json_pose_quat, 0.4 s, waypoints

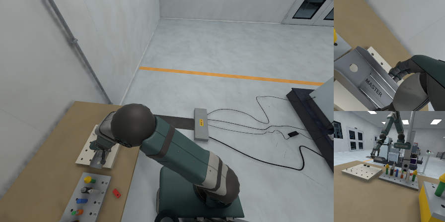R 262 560 160, 12 -3 -99, 19 98 0, 64, tips 16 8 125, 24 87 125, 6 87 125. Base. Head 0 54. Camera 13 173 898, 59 0 -81, 0 -100 0
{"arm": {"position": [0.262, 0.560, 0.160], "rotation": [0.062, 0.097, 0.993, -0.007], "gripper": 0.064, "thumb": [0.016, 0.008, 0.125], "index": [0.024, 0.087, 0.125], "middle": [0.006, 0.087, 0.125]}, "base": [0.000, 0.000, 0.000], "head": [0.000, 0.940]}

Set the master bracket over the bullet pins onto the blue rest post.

{"arm": {"position": [0.250, 0.610, 0.204], "rotation": [0.062, 0.077, 0.995, -0.002], "gripper": 0.050, "thumb": [0.016, 0.031, 0.122], "index": [0.023, 0.076, 0.125], "middle": [0.006, 0.074, 0.123]}}
